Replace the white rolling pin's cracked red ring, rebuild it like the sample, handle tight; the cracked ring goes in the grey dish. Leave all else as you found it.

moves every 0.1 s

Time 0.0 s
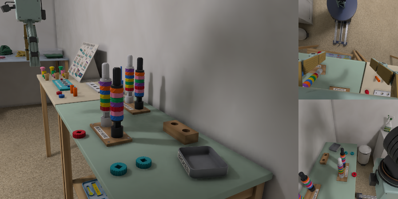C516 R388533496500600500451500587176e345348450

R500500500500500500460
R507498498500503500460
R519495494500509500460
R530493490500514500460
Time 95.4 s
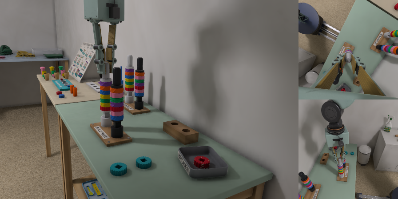C516 R465531475500600500564500577025e385369435

R501501500500540500500
R501501500500540500500
R501501500500540500500
R501501500500540500500
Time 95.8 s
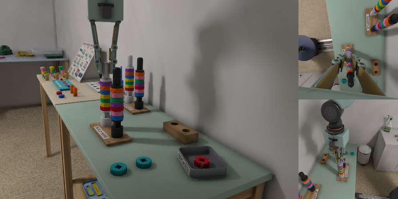C516 R465531476500600500598500519025e385369435

R501501500500540500500
R501501500500540500500
R501501500500540500500
R501501500500540500500
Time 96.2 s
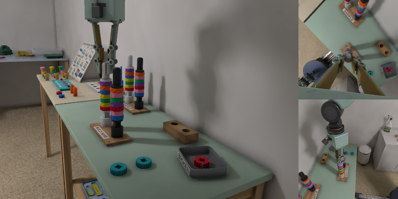C516 R465531476500600500594500466025e385369435

R501501500500540500500
R501501500500535500500
R501501500500520500500
hold
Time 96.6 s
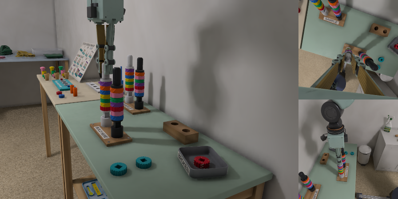C516 R465531475500600500562500422025e386369435

hold
R501500500500501500512
hold
hold
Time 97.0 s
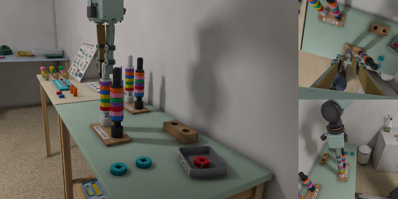C516 R465531476500600500561500421035e386369435

R500501500
R499501500500499500500
R500500500500487499500
R500500500500471499500
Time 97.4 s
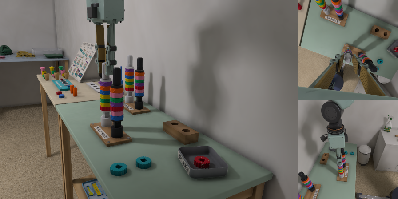C516 R465531475500600500572500431037e385369435

R500500500500462500500
R500500500500460500500
R500500500500460500500
R500500500500460500500
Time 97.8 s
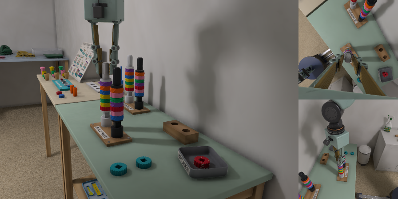C516 R465531476500600500599500485037e385369435

R500500500500460500500
R500500500500461500500
R500500500500461500500
R500500500500460500500
